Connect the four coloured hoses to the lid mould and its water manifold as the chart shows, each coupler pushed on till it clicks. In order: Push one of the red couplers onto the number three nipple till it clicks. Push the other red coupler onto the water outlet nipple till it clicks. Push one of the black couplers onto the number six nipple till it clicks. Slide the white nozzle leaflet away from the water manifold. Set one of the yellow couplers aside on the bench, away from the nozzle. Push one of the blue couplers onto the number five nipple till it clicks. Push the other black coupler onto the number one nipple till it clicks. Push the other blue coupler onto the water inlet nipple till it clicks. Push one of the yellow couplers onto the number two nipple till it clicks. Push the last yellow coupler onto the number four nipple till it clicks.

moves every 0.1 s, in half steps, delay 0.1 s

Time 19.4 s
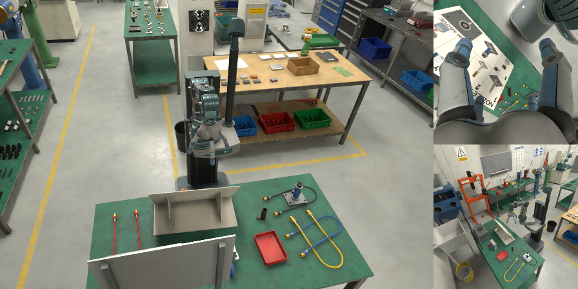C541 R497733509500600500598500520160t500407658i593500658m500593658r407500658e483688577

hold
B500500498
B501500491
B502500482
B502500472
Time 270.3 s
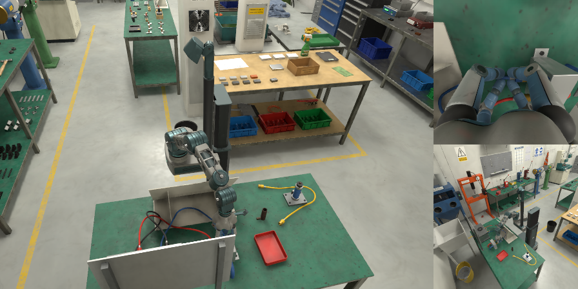C541 R517803437501600493446495416013t500484656i518500657m500517657r486500655e482717501

R501498487i476500486
R502500483
R504500483
R504498481
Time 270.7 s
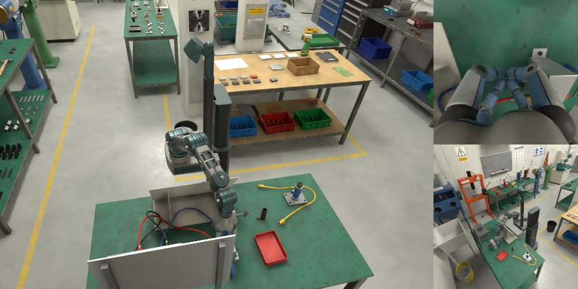C541 R517803435501600494446496416013t500484656i517500657m500516657r486500655e483718500

R503498477
R504500474r520500489
R505500476
R506498472
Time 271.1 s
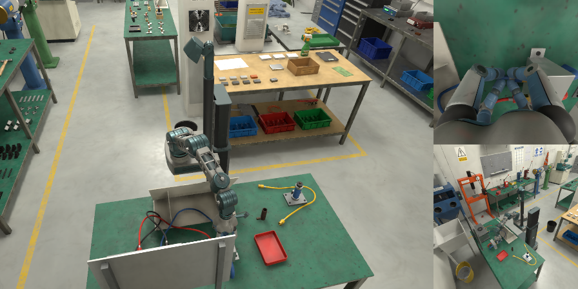C541 R517803434501600495446496416013t500484656i517500657m500516657r486500655e484720498

R501502498500500500500
R501500498498500499500i477500487
hold
hold
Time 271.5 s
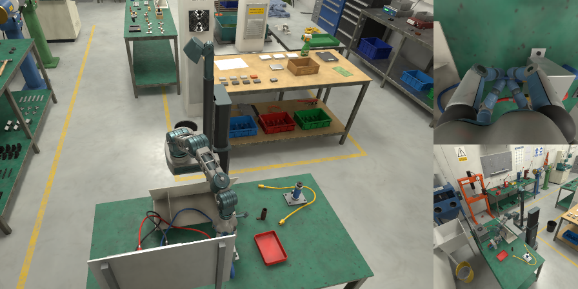C541 R517803434501600495446496416013t500484656i517500657m500516657r486500655e484720499

hold
hold
R500498500496502499500
R501498504
R499498506
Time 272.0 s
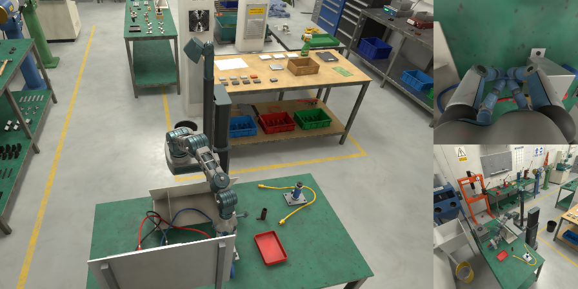C541 R517803434501600494446495416013t500484656i517500657m500516657r486500655e483719499

R499498506
hold
R499500506
hold
hold
R500498502500500500500
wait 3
